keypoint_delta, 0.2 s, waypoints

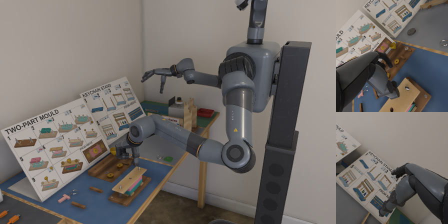R -83 409 1460, -49 86 11, -84 -50 19, 96, tips 17 -13 122, 29 106 123, 6 107 125, -18 107 121. L -158 602 979, -2 100 0, 71 1 -70, 25, tips 17 -19 108, 27 -78 111, 6 -44 75, -13 -40 67. Camera 682, 0 36 93, 100 -1 0

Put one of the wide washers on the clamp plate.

R499500500t500500500i500500500m500500500r500500500 L486520567484500504518501497t500492500i499513498m500500500r500500499
